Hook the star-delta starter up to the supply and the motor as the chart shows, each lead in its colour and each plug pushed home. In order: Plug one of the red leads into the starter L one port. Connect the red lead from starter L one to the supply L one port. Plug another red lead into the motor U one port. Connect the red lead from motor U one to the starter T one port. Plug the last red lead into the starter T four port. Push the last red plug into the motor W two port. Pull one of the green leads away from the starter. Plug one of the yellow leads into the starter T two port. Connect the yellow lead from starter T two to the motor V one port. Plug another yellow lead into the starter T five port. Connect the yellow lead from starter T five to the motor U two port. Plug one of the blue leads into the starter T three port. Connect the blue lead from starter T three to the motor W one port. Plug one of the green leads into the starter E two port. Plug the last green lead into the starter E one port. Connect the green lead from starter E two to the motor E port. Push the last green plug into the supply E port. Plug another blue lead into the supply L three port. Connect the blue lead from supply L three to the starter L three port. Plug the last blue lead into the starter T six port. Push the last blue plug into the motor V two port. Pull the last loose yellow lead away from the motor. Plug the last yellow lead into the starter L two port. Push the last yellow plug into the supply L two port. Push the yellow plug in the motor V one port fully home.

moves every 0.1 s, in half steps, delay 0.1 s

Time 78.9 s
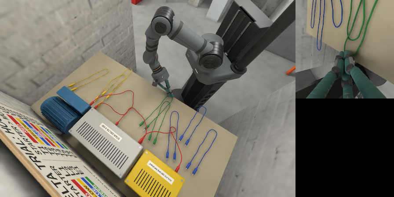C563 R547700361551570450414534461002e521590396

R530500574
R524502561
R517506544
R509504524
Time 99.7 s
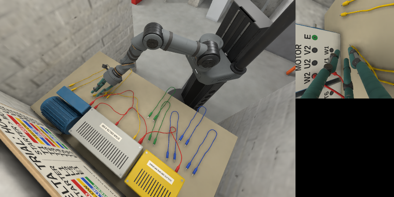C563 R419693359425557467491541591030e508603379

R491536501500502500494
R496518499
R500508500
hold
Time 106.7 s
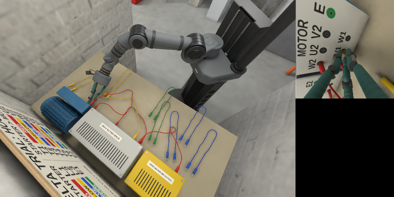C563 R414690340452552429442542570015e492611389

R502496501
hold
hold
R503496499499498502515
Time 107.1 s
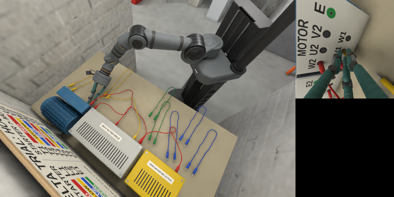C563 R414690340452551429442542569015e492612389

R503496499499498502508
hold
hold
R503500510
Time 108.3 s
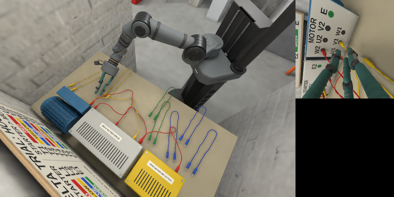C563 R426685356451550428441541569023e497602399

R536456544501498498500
R529434527501496496500
R521414507504494495500
R525426488506494496500
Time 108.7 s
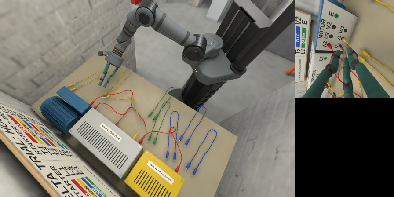C563 R434673364453551428441542569023e502591405

R544464471506492496500
R548510466504492495506
R530552479503496497500e498526487
R514566490503496497500
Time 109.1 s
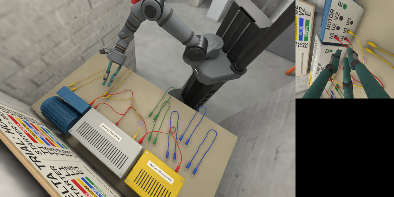C563 R442671359457556429439540568027e508583400

R508554494
R506532496
R505514498
R502502501
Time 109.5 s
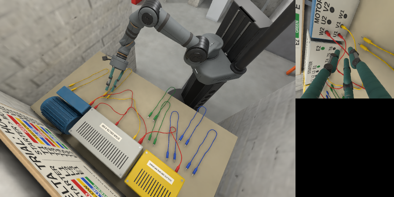C563 R444679358459557428438541567029e506588400

hold
hold
hold
R496516501500500500495
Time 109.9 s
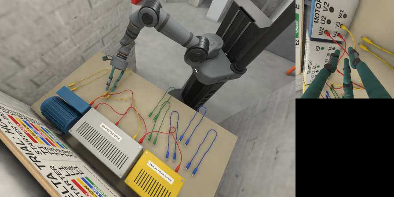C563 R444679358459557429438540568029e506588400

R488534504
R478554507
R476566509
R482566502
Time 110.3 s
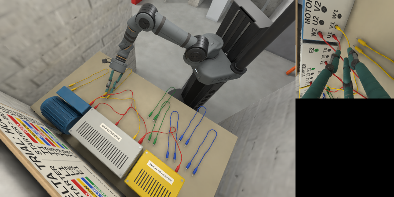C563 R440690359459557428438541567024e500598402

R489558496502500501500
R494546494
R496532494
R499518496
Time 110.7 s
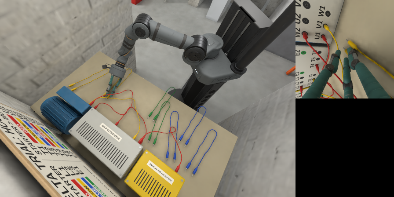C563 R438700358460557428438540567024e497606402

R501508498
R500508500501500498490
R500506500501500498490
R500506500501500498490
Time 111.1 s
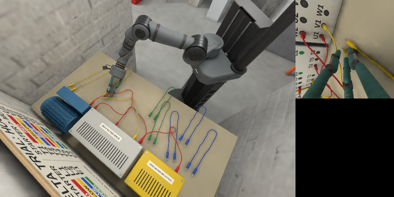C563 R438701358460557428438540567020e497608402

R498506499500502500480
R498504499
hold
hold
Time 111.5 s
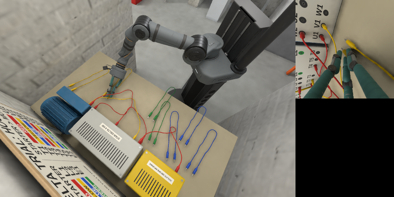C563 R438701358459556428438541567016e497608402

hold
R504498508
R514490522
R523476533
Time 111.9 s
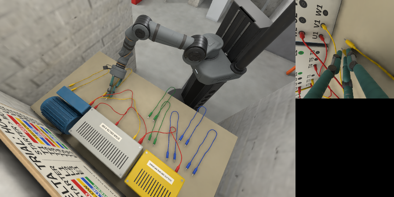C563 R439700360459557429438540568016e498607404

R528460541
R529458539
R521460530501498498500
R513472519
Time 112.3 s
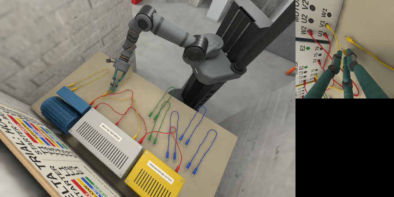C563 R445693368459557429439540568016e501600408

R506488508
hold
hold
hold
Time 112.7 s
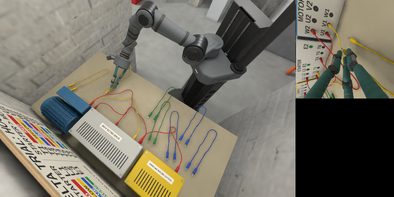C563 R446690369460557429438540568016e502596410

R499484496497500501500
R502466488495502502500
R505444480494502504500
R505428474492500506500
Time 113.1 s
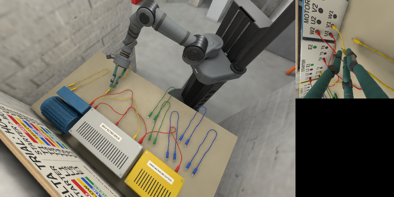C563 R446683367458555428438541567016e505592408

R505418466490500505500
R506414458487500506500
R510426440490502505500
R514442422492502504500
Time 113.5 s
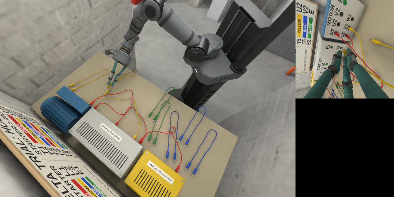C563 R448665358455547425437543565016e511581401

R516468410495502502500
R517490407e525492432
R519514407500502500500
R519536413503502499500
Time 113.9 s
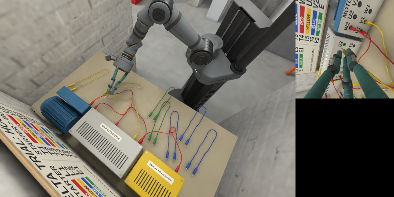C563 R452662337453546424438544565016e517578387

R516560429506502496500
R512578445511502493500
R508584463513504494500
R508582471511504493500
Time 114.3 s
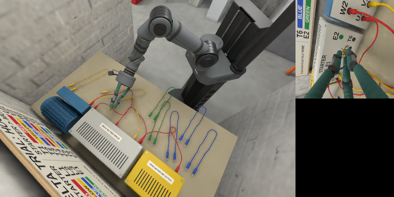C563 R454678324454552428441542569016e514586376

R506568477508502494500
R500548481508500496500
R493530483
R491516482
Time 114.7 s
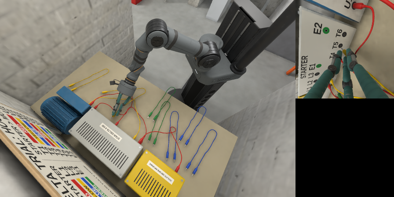C563 R455689320455557431442541571016e512592372

R493506489
hold
hold
hold
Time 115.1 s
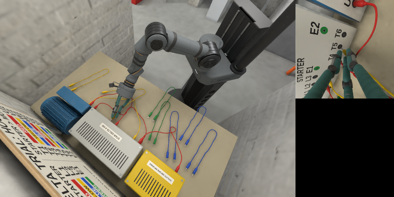C563 R454690318455557431442541571016e511594370

R496500494
R491500489
R491500489
R494500494500502500500
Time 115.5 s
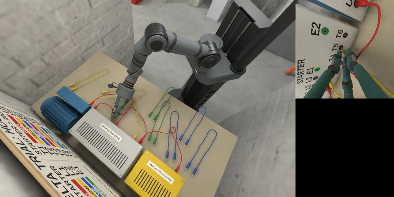C563 R452690316455557431442541571016e511595369

R494500494
R494500492
R496500494
R497500497
